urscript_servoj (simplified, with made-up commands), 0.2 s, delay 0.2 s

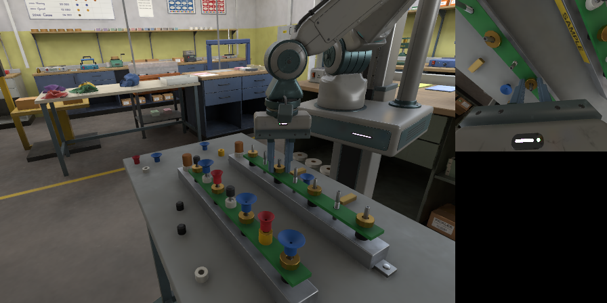R joints -60 52 -62 119 63 52 93, 485 94 70, 0 0 -100, 73 -68 0, 24. Torso joints 530. Base. Camera 887 412 326, -58 -72 -40, -77 64 -4
servoj([-1.0422, 0.9077, -1.0850, 2.0802, 1.0959, 0.8998, 1.6194])
rq_move(198)
set_torso([0.530])
set_base([0.000, 0.000, 0.0000])

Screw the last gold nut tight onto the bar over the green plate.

servoj([-1.0431, 0.9098, -1.0867, 2.0800, 1.0971, 0.9011, 1.6398])
rq_move(207)
set_base([0.000, 0.000, -0.0006])
